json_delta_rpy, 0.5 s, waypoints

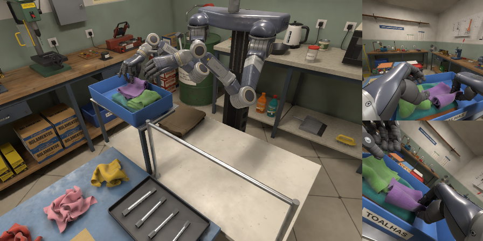R 623 -184 385, 38 3 -93, 92 6 38, 6, tips 16 28 125, 26 47 125, 3 51 126, -13 49 122, -28 88 110. L 606 -39 464, 31 -69 -66, -93 -6 -37, 28, tips 15 -26 124, 21 -68 125, 4 -69 125, -12 -69 122, -27 -71 109. Base. Camera 1131 719 845, -55 -60 -58, -71 70 -5

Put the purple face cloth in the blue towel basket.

{"right": {"position": {"x": -3.2, "y": -0.1, "z": 0.4}, "rotation": {"roll": -0.4, "pitch": 0.6, "yaw": 0.0}, "grip": 0.00, "thumb": {"thumb_x": 1.9, "thumb_y": 30.9, "thumb_z": -11.6}, "index": {"index_x": -6.1, "index_y": -11.5, "index_z": -5.2}, "middle": {"middle_x": 1.5, "middle_y": -7.6, "middle_z": -4.0}, "ring": {"ring_x": 0.4, "ring_y": -0.9, "ring_z": -0.8}, "little": {"little_x": 0.2, "little_y": 0.9, "little_z": 0.0}}, "left": {"position": {"x": 0.2, "y": -0.4, "z": 0.3}, "rotation": {"roll": 0.0, "pitch": 0.1, "yaw": 0.0}, "thumb": {"thumb_x": 0.1, "thumb_y": 0.1, "thumb_z": 0.0}, "index": {"index_x": 0.0, "index_y": -0.1, "index_z": 0.0}, "middle": {"middle_x": 0.0, "middle_y": -0.2, "middle_z": 0.1}, "ring": {"ring_x": 0.0, "ring_y": -0.1, "ring_z": 0.0}, "little": {"little_x": 0.1, "little_y": -0.6, "little_z": 0.0}}, "base": {"forward": 0.0, "left": -0.2, "turn_left": 0.0}}
